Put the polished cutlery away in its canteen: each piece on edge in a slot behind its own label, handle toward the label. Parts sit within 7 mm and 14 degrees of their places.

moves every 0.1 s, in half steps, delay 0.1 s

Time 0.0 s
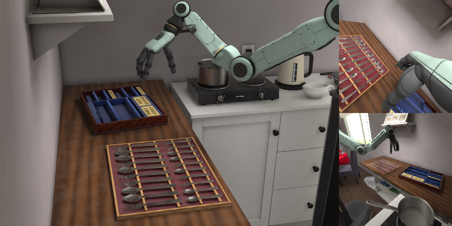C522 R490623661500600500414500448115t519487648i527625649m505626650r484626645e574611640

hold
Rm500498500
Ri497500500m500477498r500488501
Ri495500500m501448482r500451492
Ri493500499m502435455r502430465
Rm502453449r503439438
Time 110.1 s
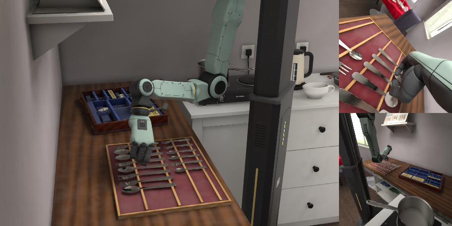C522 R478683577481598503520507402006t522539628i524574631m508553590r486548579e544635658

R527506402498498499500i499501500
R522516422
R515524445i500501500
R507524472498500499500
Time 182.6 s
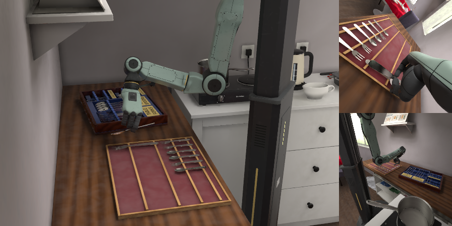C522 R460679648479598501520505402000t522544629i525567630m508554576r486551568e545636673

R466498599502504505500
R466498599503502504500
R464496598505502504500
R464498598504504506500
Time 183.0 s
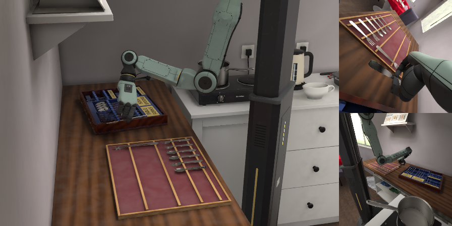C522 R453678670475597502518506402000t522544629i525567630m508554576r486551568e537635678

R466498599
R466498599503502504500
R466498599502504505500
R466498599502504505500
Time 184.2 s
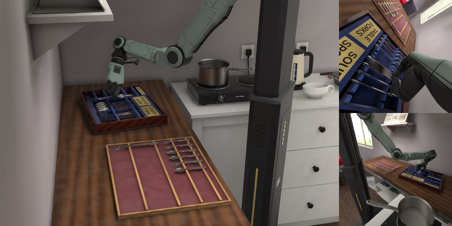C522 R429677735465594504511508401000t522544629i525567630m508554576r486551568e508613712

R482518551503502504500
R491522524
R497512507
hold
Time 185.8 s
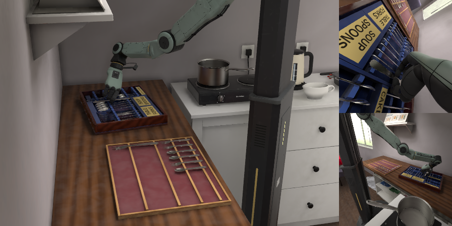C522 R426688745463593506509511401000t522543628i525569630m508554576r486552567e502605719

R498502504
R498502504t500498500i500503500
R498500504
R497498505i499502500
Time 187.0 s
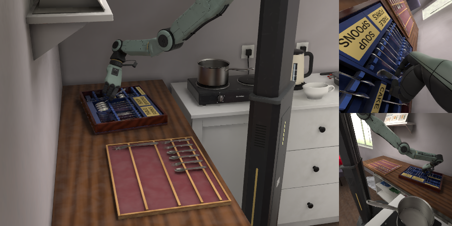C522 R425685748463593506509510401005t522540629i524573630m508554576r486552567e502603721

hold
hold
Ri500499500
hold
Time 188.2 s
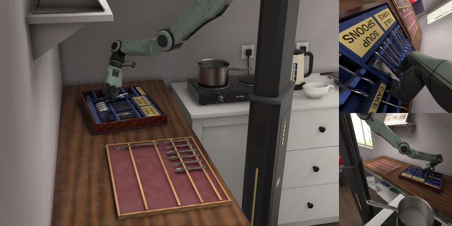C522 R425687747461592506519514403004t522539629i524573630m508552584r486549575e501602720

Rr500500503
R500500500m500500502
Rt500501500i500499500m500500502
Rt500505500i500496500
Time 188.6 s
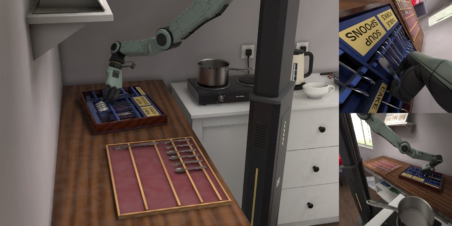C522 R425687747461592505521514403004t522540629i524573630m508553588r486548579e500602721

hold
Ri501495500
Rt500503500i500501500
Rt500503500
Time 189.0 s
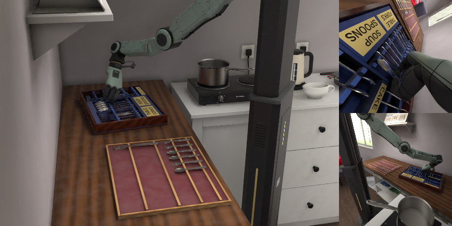C522 R426687746461592505521514403000t522545629i525569631m508552590r486548579e500602721

Rt500503500
Rt500504500
Rt500499500i500499500
Rt500501499i500497499m500500498r500500499
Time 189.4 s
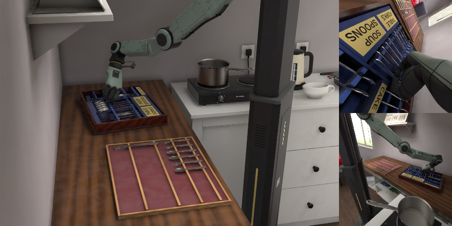C522 R426687747461592505521514403000t522548629i524571630m508553590r486548579e500602721

Rt500501500i500499500m499500500r500500501
Rt500503500i500496500
Ri501496500m500500501r500500501
Ri501495500
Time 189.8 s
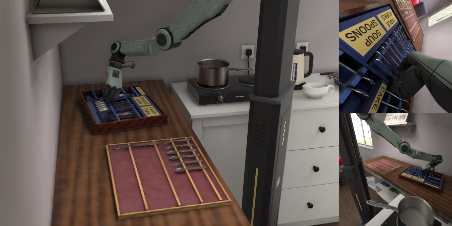C522 R426687747461592505521514403000t522549629i524569631m508552589r486548580e500602721

Rt500501499i500499499r500500499
Rt500503498i500498498m500500497r500500496
Rt501504497i501497497m500499496
Rt501504498i501496498r500500496
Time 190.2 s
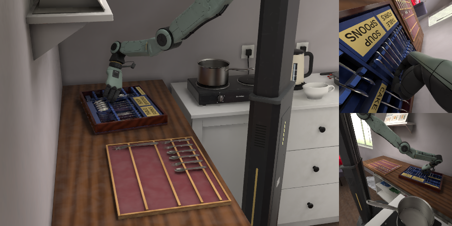C522 R426687746461592505521514403000t522551628i525567630m508553588r486549578e500602721

Rm500500496r500500497
Rm500500496r500500497
Rm500500496r500500497
R501496498m500500496r500501497
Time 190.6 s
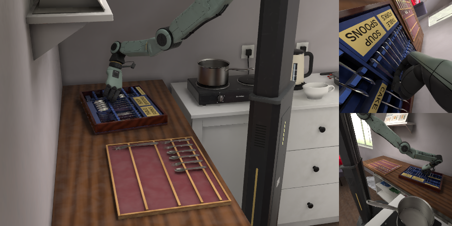C522 R426687747461592505521514403000t523551628i525566630m508552583r487549574e500602721

R501476494m500500496r500501497
R505460485t500501500i500499500m500500496r500501497
R514466462499500497500m500501498r500501498
R521480441m500501501r500501500
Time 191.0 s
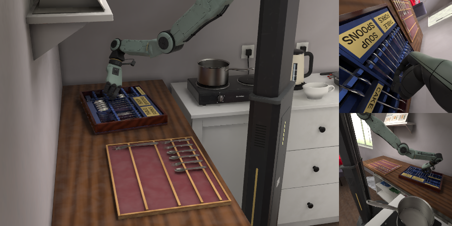C522 R426681744461592505521514403000t522551628i525567630m508552578r486550570e505609716

R526490431500500496500t500501500i500499500m500501503r500500502
R531498415498500495500t500499500i499500500m500500505r500499504
R533502403498500495500t500496500m500500507r500499506
R536502397499500493500t500493500i500502500m500498506r500499508
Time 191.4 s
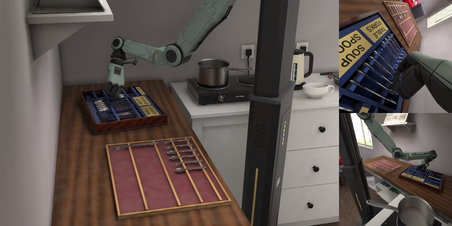C522 R433679727464593505521513403000t522550628i525567630m508553582r487549573e514621702

R537502398499500493500t500496500i500501500m500498505r500499506
R537504398496500494500t500496500i500503500m500500503
R537504398496500494500m500501502
R536504400498500495500t500497500m500501502
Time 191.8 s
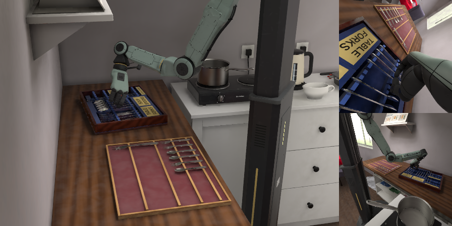C522 R441680704468595505521512403000t522544628i525569630m508551588r487548579e525629689

R536506400498500495500i499501500
R535506399497500492500t500498500i499502500
R534504401497500492500t500498500
R536506402496500494500
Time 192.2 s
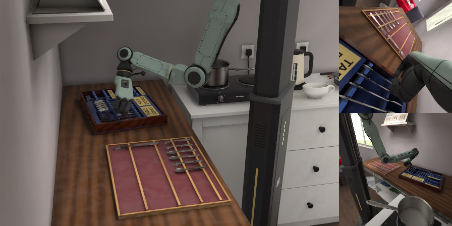C522 R449681682473596504522510403001t522542628i524571630m508552589r487548579e534634680

R536506400496500494500t500498500i500502500
R536506400498500495500
R536508400498500495500t500498500
R536508400496500494500i500501500
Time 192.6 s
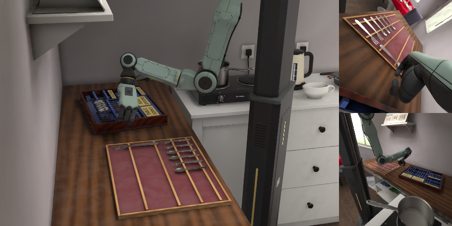C522 R457682659478597504522509403003t522540628i524573630m508552589r487548579e544636673

R531510406496500494500t500498501i500501500
R524518425
R518524449496500498500
R510526474
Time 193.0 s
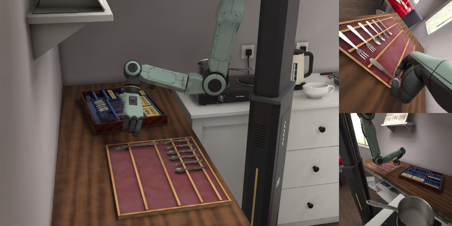C522 R464685641481598504522508403006t522538629i524574631m508552589r487548579e549637671

R502522492
R500512500
R499504502
hold
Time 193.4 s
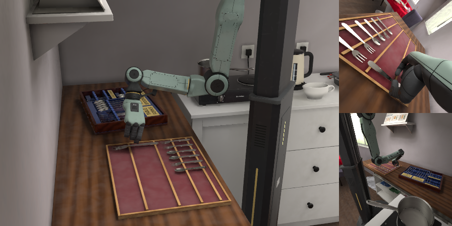C522 R465689638482598502522506403006t522538629i524574631m508552589r487548579e549637671

hold
R499514497
R499530497501498498500t500501500
R501530498i500499500
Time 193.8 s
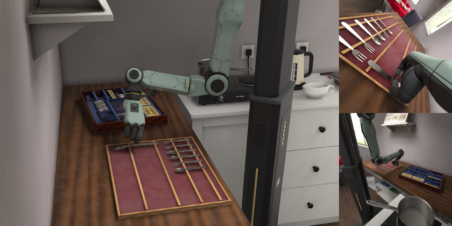C522 R465691638482598502522506403006t522538629i524574631m508552589r487548579e549637671

R500522500t500502500i500498500
R500514500t500502499i500498499
R500510500t500504498i500497498m500500497r500500497
R500506500t500500499i500499500m500501500r500500501
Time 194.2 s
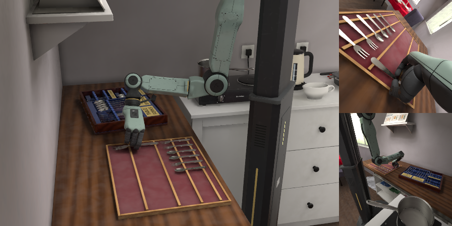C522 R465696638482598502523506403003t522540629i524573630m508552589r487548579e549637671

Rt500501499i500498500m500500499r500500499
Rt500502499i500497499m500500496r500500497
Rt500500501i500499501m500500501r500500501
Rt500503501i500497501r500500502
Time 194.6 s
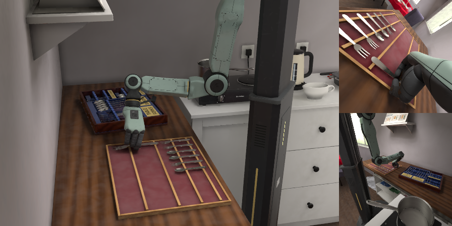C522 R465696638482598502523506403000t522542627i524570629m508552586r487548577e549637671

Rt500498501i500497501
Ri501495500
Rt500501500i500499499
Rt501505498i501498498m500500497r500500497
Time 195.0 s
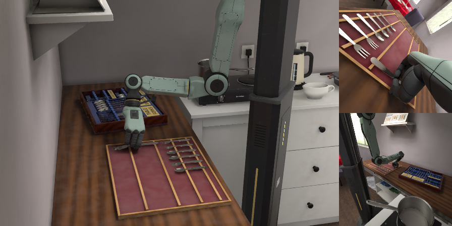C522 R465696638482598502523506403000t522540628i525567631m508552589r487548580e549637671

Rt501506498i500499498m500500496r500500496
Rt501506498i501497498
Ri500497499m500500496r500500496
R500500500t500504499m500500496
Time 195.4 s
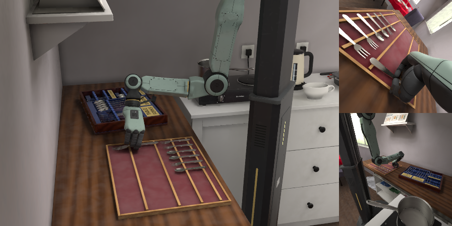C522 R465696638482598502523507403000t522543628i525568630m508552586r487548576e549637671

Rm500500496r500500497
Rm500500496r500501497
R500500500
R500498500t501503499m500501497r500501497
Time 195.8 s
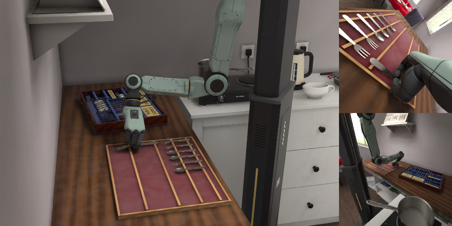C522 R465696638482598502523506403000t522543628i524568630m508553580r487549572e549637671

R500494500
R500494500
R500492500t501504498i501497499r500501499
R500488500
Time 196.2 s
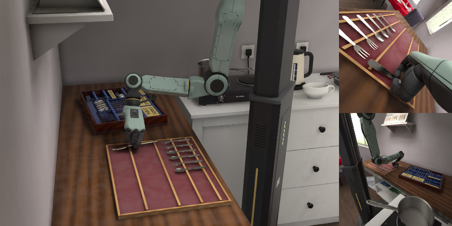C522 R465695638482598502523507403000t522544628i525567630m508554578r487550569e549637671

R499476502t501505498m500500499r500502499
R497460507
R491442524
R482434547498502499500
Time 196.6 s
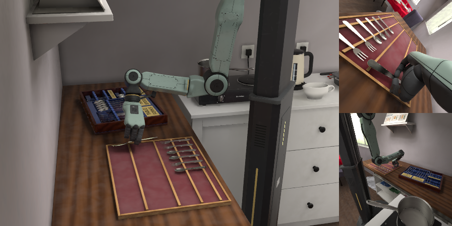C522 R465690639482598502523506403000t523544629i525567630m508554577r486552568e548637671

R475450572
R469470589
R465484596500502500500
R464492600
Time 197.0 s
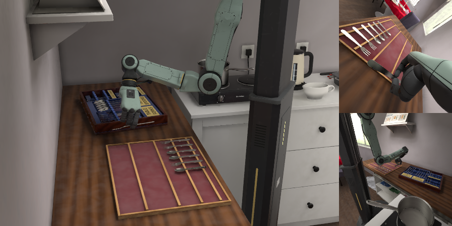C522 R458678656482598501522505402000t523544629i525567630m508554577r486552568e540635674

R464496600501502498500
R464496600501504498500
R462498599502506501500
R461500597501508503500
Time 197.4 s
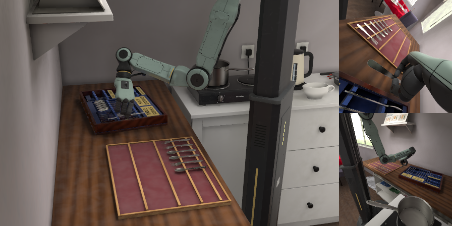C522 R450677678482598501519504402000t523544629i525567630m508554577r486552568e529632682

R463498597501506503500
R464498598502504501500
R467500597
R470504590501500498500
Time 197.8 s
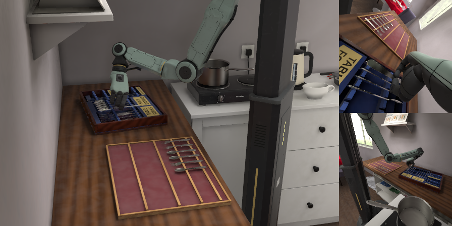C522 R443677697481598501515504401000t523544629i525567630m508554577r486552568e521628690

R480514566501496498500
R491522538501496498500t501505497i500498500m500500499r500500499
R498516514
hold
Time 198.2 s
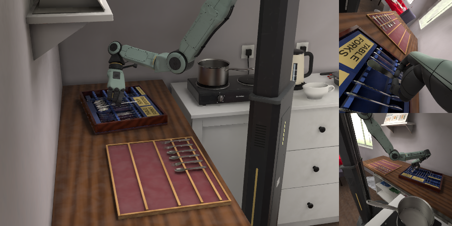C522 R438681713483599500517503402000t523544629i525567630m508554577r486552568e512621699

R501500498502498501500
hold
hold
R500516500500502500500
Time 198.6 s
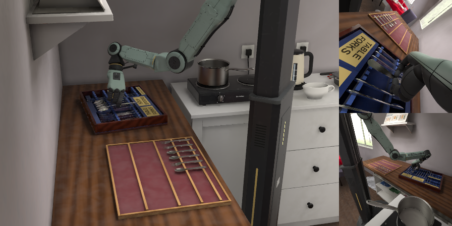C522 R439681713482598500518504402000t523544629i525567630m508554576r487552567e512621699

R499530497
R501530498
R500524500t501504498i500498500
R500518500t500501499i500499500
